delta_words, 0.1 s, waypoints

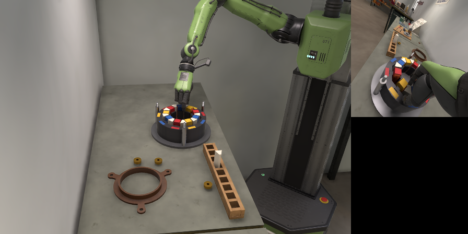R 53 637 1187, 0 100 -3, -27 -3 -96, 17, tips 15 24 124, 15 69 125, 7 43 73, -10 40 66. Base. Camera 725, 1 50 86, 100 -2 0

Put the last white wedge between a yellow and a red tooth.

R up 50 tipaway 0 open 1t499499500i500500500m500500500r500500500 B500500500
